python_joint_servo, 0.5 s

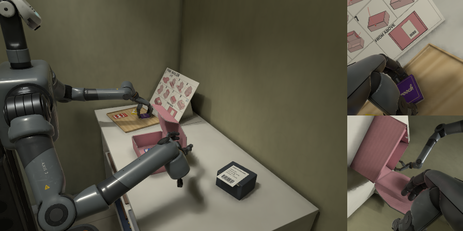R joints 3 40 4 109 111 -61 -149, 580 -206 165, 87 47 -15, -48 88 -2, 50, tips 17 13 124, 27 80 125, 6 80 124, -16 80 121. L joints 13 51 -17 93 38 -56 24, 614 406 23, 0 0 -100, -100 -5 0, 50, tips 17 -14 124, 26 -79 125, 6 -80 125, -15 -79 121. Torso joints 632. Base. Camera 180 -947 681, 39 82 -42, 91 -42 3
right.servo_j([0.050, 0.697, 0.064, 1.899, 1.941, -1.057, -2.592])
right.gripper.move(0.050)
right.move_thumb(0.017, 0.013, 0.124)
right.move_index(0.027, 0.080, 0.125)
right.move_middle(0.006, 0.080, 0.124)
right.move_ring(-0.016, 0.080, 0.121)
left.servo_j([0.231, 0.888, -0.305, 1.616, 0.670, -0.974, 0.414])
left.gripper.move(0.050)
left.move_thumb(0.017, -0.014, 0.124)
left.move_index(0.026, -0.079, 0.125)
left.move_middle(0.006, -0.080, 0.125)
left.move_ring(-0.015, -0.079, 0.121)
torso.move(0.632)
base.move(0.000, 0.000, 0.000)

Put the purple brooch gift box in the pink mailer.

right.servo_j([0.051, 0.697, 0.063, 1.898, 1.941, -1.056, -2.591])
right.move_index(0.027, 0.079, 0.125)
right.move_middle(0.006, 0.080, 0.125)
left.servo_j([0.246, 0.941, -0.256, 1.694, 0.730, -1.063, 0.414])
left.gripper.move(0.035)
left.move_thumb(0.018, -0.030, 0.122)
left.move_index(0.026, -0.072, 0.124)
left.move_middle(0.006, -0.074, 0.124)
left.move_ring(-0.015, -0.077, 0.121)
